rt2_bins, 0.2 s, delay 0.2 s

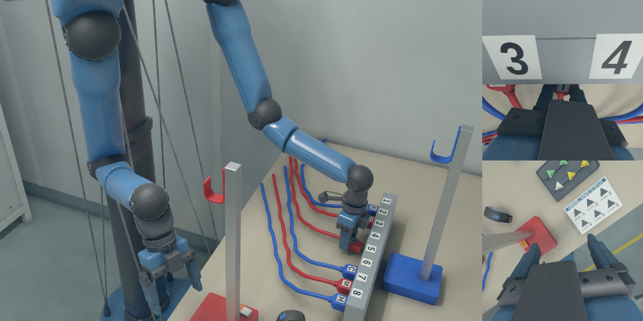R 385 -341 191, 33 -9 -94, -26 -97 0, 94. L 544 201 29, -1 0 -100, 1 -100 0, 33. Base. Camera 931 -881 1051, -48 68 -56, 81 58 1

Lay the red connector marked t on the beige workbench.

0 128 128 128 128 128 128 0 128 128 127 128 128 128 255 128 128 128
